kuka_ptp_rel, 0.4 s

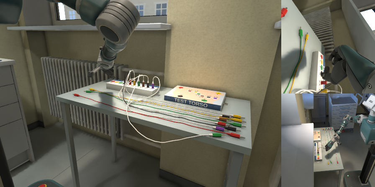R joints 26 64 -67 112 -19 -12 33, 484 -148 105, 65 0 -76, 31 91 27, 10, tips 18 29 107, 18 65 108, 7 43 74, -10 41 66, -22 39 59. Torso joints 776. Base. Camera -287 -780 338, 82 47 -32, 49 -87 1

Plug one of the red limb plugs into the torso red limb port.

PTP_REL {A1 -6.30, A2 9.87, A3 -0.24, A4 -2.56, A5 -16.74, A6 26.53, A7 10.09}
SET_torso({t1 1.2})
